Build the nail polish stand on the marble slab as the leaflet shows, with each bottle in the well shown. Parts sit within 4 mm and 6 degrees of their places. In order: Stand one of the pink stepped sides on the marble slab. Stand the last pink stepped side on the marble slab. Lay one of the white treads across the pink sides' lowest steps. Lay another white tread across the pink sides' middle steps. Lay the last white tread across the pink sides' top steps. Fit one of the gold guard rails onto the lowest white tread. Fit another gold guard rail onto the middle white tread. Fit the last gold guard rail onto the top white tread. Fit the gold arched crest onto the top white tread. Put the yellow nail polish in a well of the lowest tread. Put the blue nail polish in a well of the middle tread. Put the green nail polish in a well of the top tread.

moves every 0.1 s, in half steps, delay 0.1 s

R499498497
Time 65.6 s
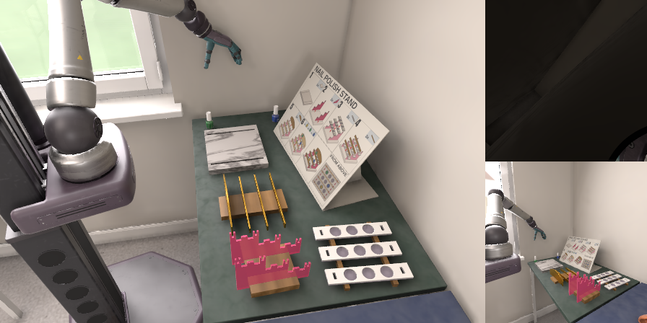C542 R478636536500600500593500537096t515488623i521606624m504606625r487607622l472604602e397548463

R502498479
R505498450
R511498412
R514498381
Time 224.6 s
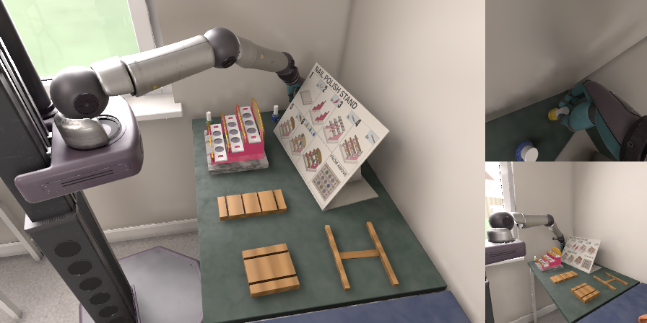C542 R549681539500600500572500570010t516532625i524557626m506558626r490542558l479541552e482588455

Rt499510497r500501499
Rm500494497
hold
hold
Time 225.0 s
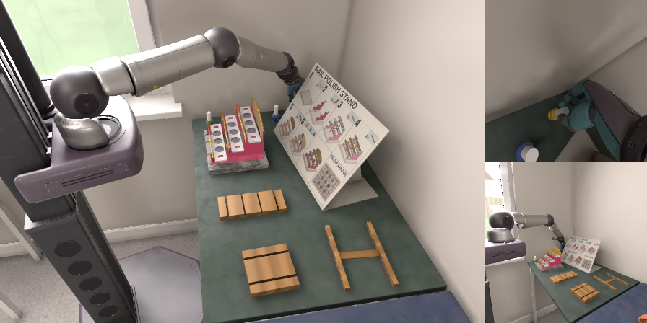C542 R549681539500600500572500570010t515532625i524557626m506558626r490543557l478542551e482588455

R499492497t500510497r500500499
R499484497
R499474497
R495466496e505480487
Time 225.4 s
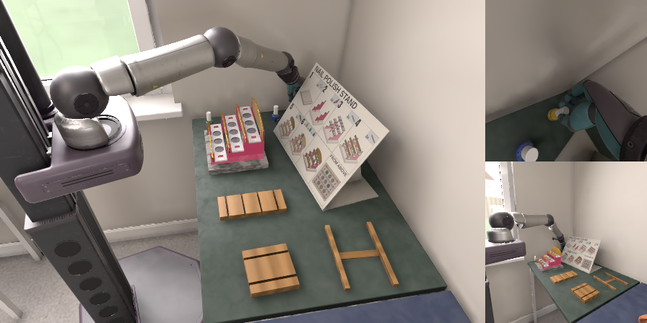C542 R549680539500600500572500570010t515532625i524557626m506558626r490543556l478542551e482587455

R484450492500496500500e507456481
R467436485500492500500
R446418474500484500500
R426406464500478500500
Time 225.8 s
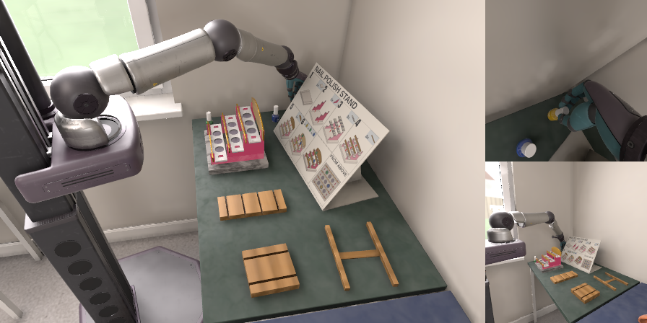C542 R546673538500600500570500572010t515532625i524557626m506558626r490543556l478542551e483577451

R412400457500474500500
R402400453502470501500
R399402450501470503500
R396406446499468502500
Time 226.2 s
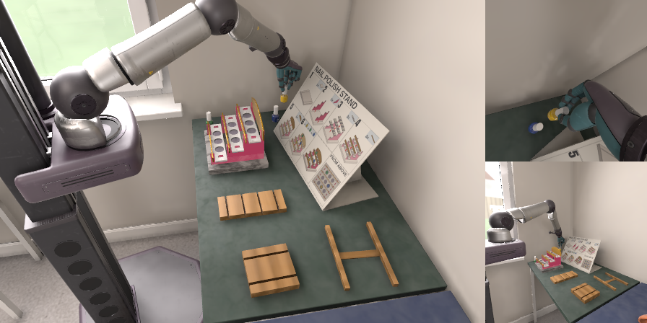C542 R533658532501600500559499580010t515532625i524557626m506558626r490543556l478542551e481556440

R395408446499468502500
R393412443500468500500e480422408
R392416441500470500500
R391420438500470500500
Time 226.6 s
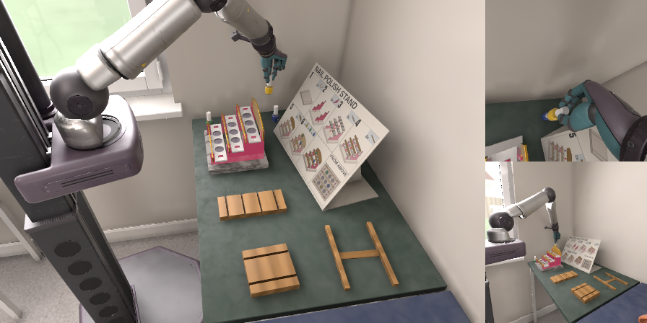C542 R519645525500600501547499588010t515532625i524557626m506558626r490543556l478542551e479545430

R388426435499470502500
R385432431501468503500
R385442427501468503500
R384454422499468502500
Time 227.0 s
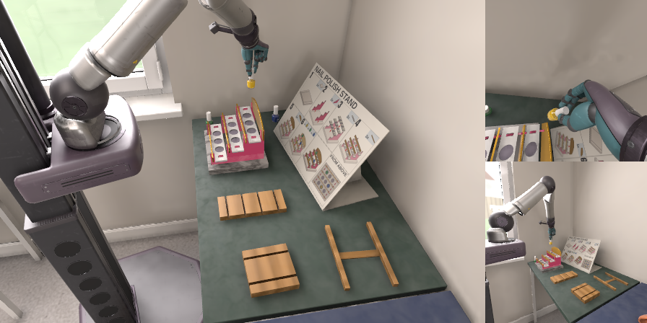C542 R500632513500600501530499595010t515532625i524557626m506558626r490543556l478542551e472532412

R385474416499468502500e476480402
R389496411499468502500e482492405
R400528409501470503500t500509498m499493497e498510413
R417558411502470501500e513528428
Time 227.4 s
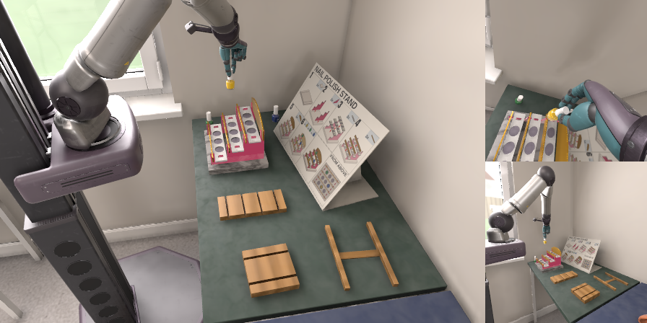C542 R482629500500600501514499599010t515532625i524557626m506558626r490543556l478542551e468529398

R437588419502470501500
R459608428500470500500
R478622440499470502500
R492624450499474502500
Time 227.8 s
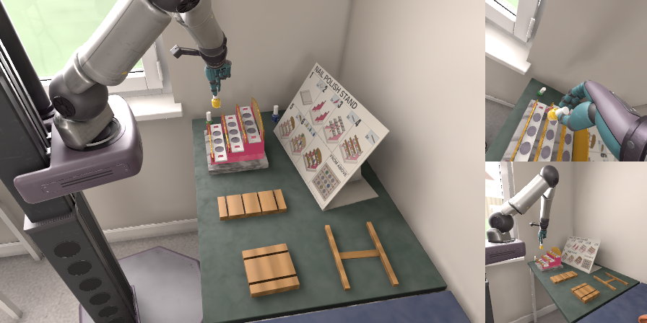C542 R473640489500600501500499600010t515532625i524557626m506557626r490543556l478542551e472535391

R500610461500480500500
R505586472500488500500
R502554484500492500500
R502530490
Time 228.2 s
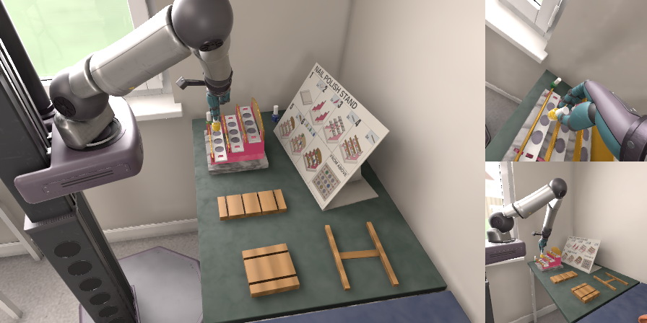C542 R473659482499600501487499599010t515532625i524557626m506557626r490543556l478542551e483551388

hold
hold
hold
hold
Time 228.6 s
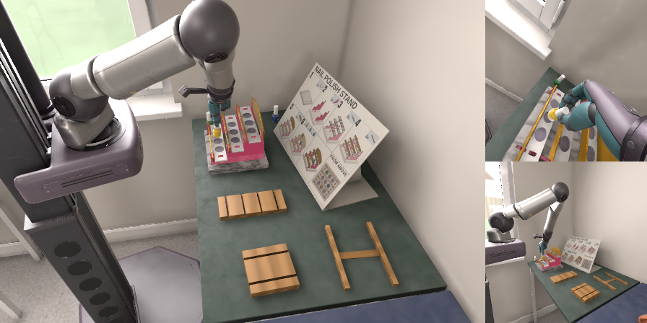C542 R473662481499600501486499599010t515532625i524557626m506557626r490543556l478542551e484553388

Rt499509497
hold
hold
hold
hold
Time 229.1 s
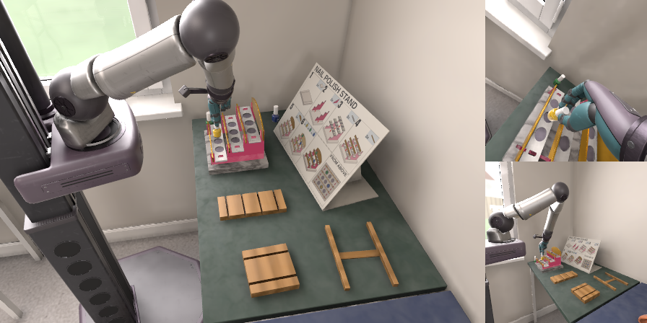C542 R473662481499600501486499599010t515532625i524557626m506557626r490543556l478542551e484553388

R498500499
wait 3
R497506501503500499500
R497514501503500497500
R497520501504500495500
R496520499
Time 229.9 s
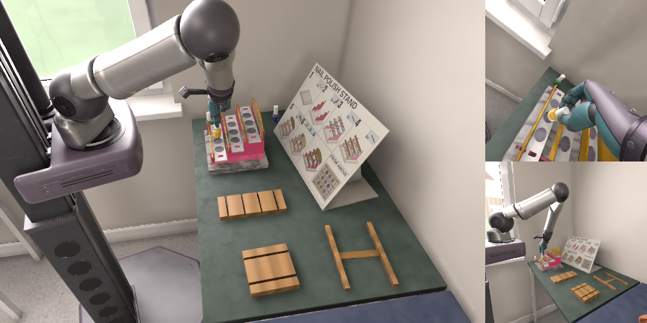C542 R473663482499600502486498599010t515532625i524557626m506557626r490543556l478542551e484553389

R498520499
R498520499
R498518499501500498500
R499514497
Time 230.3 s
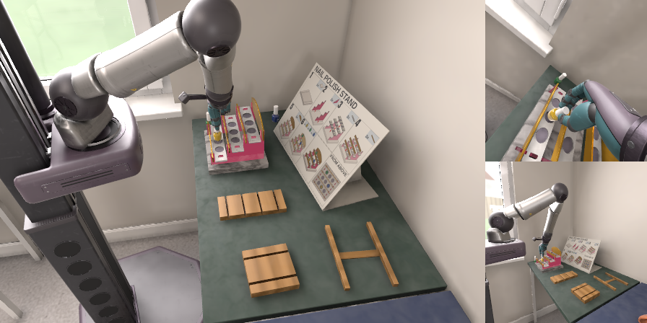C542 R473667482501600503486497599010t515532625i524557626m506557626r490543556l478542551e485552393

R498510499
R498508499
R498506499
hold
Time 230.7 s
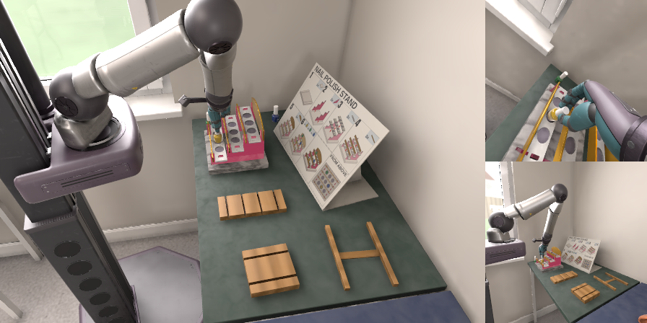C542 R473669482502600503486497599010t515532625i524557626m506557626r490543556l478542551e485552395

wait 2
Rt499505499i499498499m500497498
Rt501500500i500501500m500499500
Rt500498500i500502500m500502500
Rt500496500i500504500m500504500
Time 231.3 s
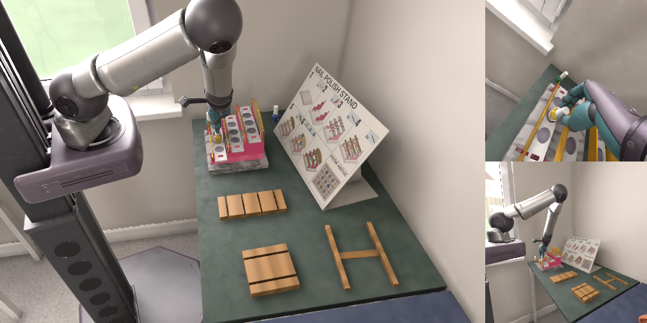C542 R473669482502600503486497599012t515531625i524558626m505558626r490543556l478542551e485552395

Rt500492500i500511500m500511500r500499502l500499501
Rt500494500i500509500r500498504l500498504
Rt500498500m501506500r500499503l500499503
Rm501501500r500499506l501499506
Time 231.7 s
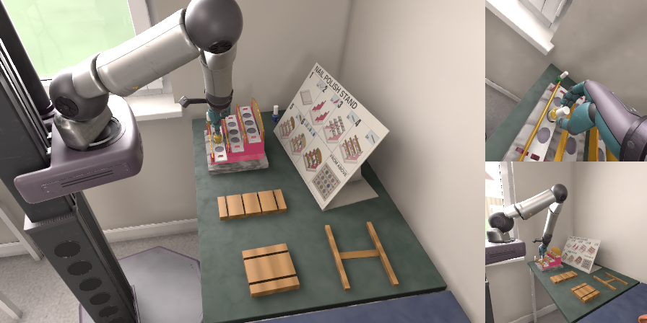C542 R473669482502600503486497599028t515524625i524567625m506568626r490541559l478540554e485552396

Rr500499505
Rt500501500r500499505l501499504
Rr500500502
R499500497r500500501
hold
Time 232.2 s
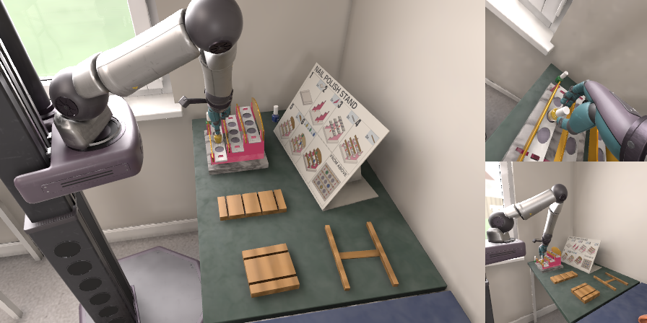C542 R473669482502600503486497599027t515526625i524568625m506568626r490540565l479539560e485552396

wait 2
R498488499
R498478499
R498464499
R500452500500502500500
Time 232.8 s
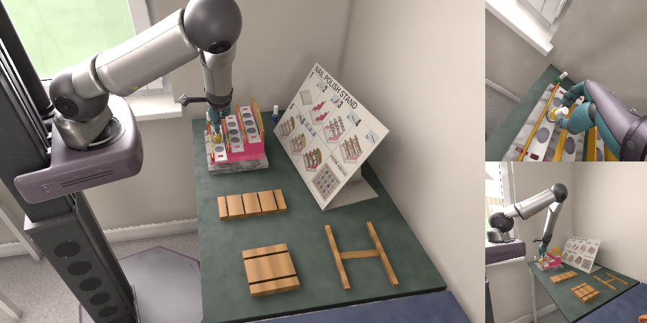C542 R473667482502600503486497599027t515526625i524568625m506568626r490540565l479539560e484551394

R505438510500508500500
R513428522500514500500
R534422545500526500500
R556424565499534502500
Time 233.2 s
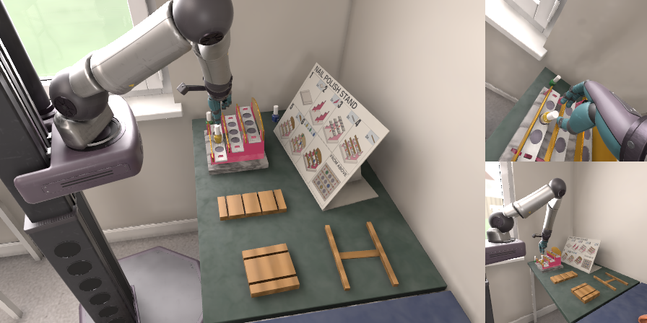C542 R475657485502600503492497600027t515526625i524568625m506568626r490540565l479539560e480544393

R577432582499542502500
R592444590499544502500
R601458593500546500500
R606472596500546500500
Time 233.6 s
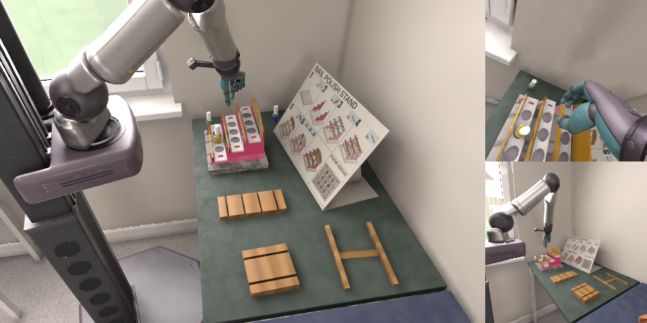C542 R487648496501600502512498599027t515526625i524568625m506568626r490540565l479539560e476537402

R609486594500546500500
R610498593500546500500e489508622
R611514591501546498500e491522627
R609528588501546498500
